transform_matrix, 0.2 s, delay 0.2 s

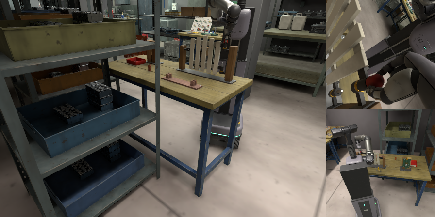R 476 -61 1072, 1 1 -100, -99 -17 -1, 10, tips 13 23 104, 13 55 105, 6 36 55, -8 34 49. Base. Camera 1908 -2 1273, -84 -29 -46, -33 94 1
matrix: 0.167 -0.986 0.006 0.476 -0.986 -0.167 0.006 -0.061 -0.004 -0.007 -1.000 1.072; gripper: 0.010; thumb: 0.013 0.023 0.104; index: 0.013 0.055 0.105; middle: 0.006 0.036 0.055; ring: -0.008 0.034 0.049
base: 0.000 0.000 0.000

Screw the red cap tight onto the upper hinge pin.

matrix: -0.754 -0.657 0.001 0.476 -0.657 0.754 0.002 -0.061 -0.002 0.001 -1.000 1.072; gripper: 0.000; thumb: 0.014 0.037 0.100; index: 0.015 0.042 0.100; middle: 0.006 0.037 0.054; ring: -0.008 0.035 0.047
